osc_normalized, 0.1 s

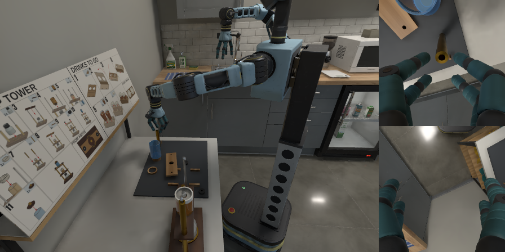R 378 -161 478, 0 0 -100, 0 100 0, 112, tips 19 -66 131, 19 66 131, -19 66 131, -19 -66 131. L 548 318 148, -1 0 -100, 99 12 -1, 30, tips 19 23 131, 19 -23 131, -19 -23 131, -19 23 131. Base. Camera -142 1022 719, 49 -71 -50, -84 -55 -3

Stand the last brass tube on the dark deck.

[0.000, 0.000, 0.000, 0.000, 0.000, 0.000, -1.00, 0.000, 0.000, 0.000, 0.000, 0.000, 0.000, 0.000, 0.000, 0.000, 0.000, 0.000, 0.000, 0.000, -0.001, -0.054, 0.000, 0.000, 0.000, 0.46, 0.000, 0.000, 0.000, 0.000, 0.000, 0.000, 0.000, 0.000, 0.000, 0.000, 0.000, 0.000, 0.000, 0.000, 0.000]
